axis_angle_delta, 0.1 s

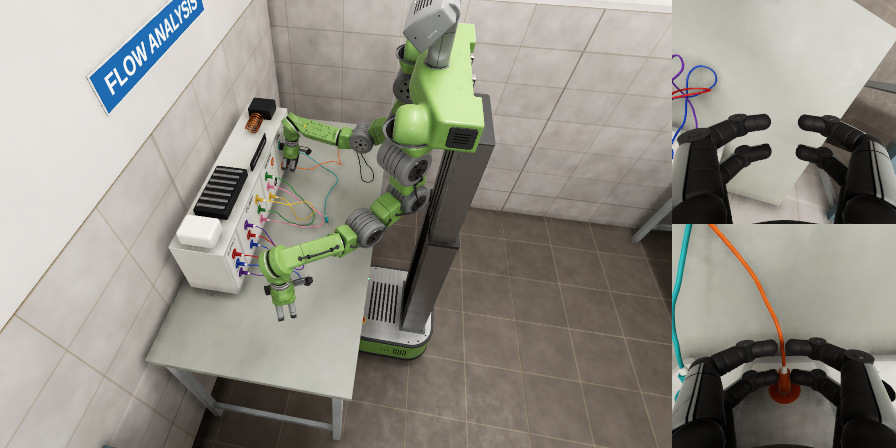R 567 -259 55, 12 0 -99, -1 100 0, 6, tips 18 -13 129, 18 9 129, -18 14 129, -18 -14 129. L 374 497 193, 0 -1 -100, -40 92 -1, 26, tips 18 21 131, 18 -21 130, -18 -21 131, -18 21 131. Base. Camera 125 1012 1284, 11 -62 -78, -98 -18 0

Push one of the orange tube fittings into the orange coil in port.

right position: -0.5 0.0 1.1; rotation: 0.04 -1.00 0.08 0.2; gripper: 3.3; thumb: 0.0 -1.1 0.2; index: 0.0 1.4 0.1; middle: 0.0 1.0 0.1; ring: 0.0 -0.8 0.1
left position: 0.0 0.0 0.0; gripper: 2.6; thumb: 0.0 0.0 0.0; index: 0.0 0.0 0.0; middle: 0.0 0.0 0.0; ring: 0.0 0.0 0.0
base: 0.0 0.0 0.0
